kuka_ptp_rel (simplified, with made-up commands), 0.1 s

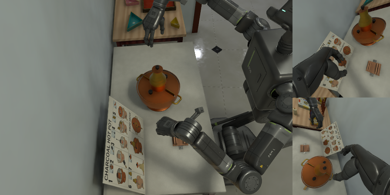R joints 116 38 -81 77 109 -82 -6, 520 -152 1240, -3 -2 -100, 64 77 -3, 80, tips 14 -1 124, 24 94 126, 6 94 125, -10 40 66, -21 39 60. L joints 52 43 -23 103 73 -91 -3, 490 222 1030, -5 -8 -100, -75 67 -2, 33, tips 15 -23 125, 23 -70 125, 6 -70 125, -10 -41 66, -21 -39 60. Torso joints 304. Base. Camera 547 658 1932, 3 -57 -82, -100 3 -6

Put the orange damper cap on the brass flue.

R: PTP_REL {A1 0.04, A2 -0.05, A3 0.04, A4 -0.07, A5 0.00, A6 -0.07, A7 0.01}
L: GRIP(32.9)
